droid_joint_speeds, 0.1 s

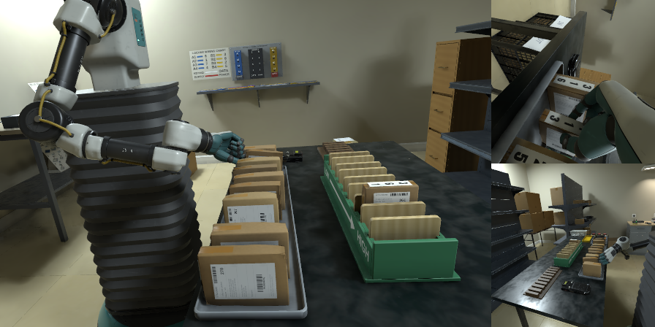R joints -24 27 99 -86 31 31, 377 -212 815, 84 -8 -54, 10 100 0, 10, tips 15 29 124, 15 63 126, 7 44 69, -10 40 61, -21 40 56. Torso joints 381. Base. Camera 385 -1077 1093, -1 95 -31, 100 -1 -9

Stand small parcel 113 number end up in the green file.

[0.31, 0.49, 0.35, -0.64, 0.21, 1.49, 1.00, 0.000, 0.000, 0.000, 0.000, 0.000, 0.000, 0.001, 0.001, -0.025, 0.001, 0.010, -0.014, -0.006, -0.003, -0.018, 0.000, 0.000, 0.000, 0.00]
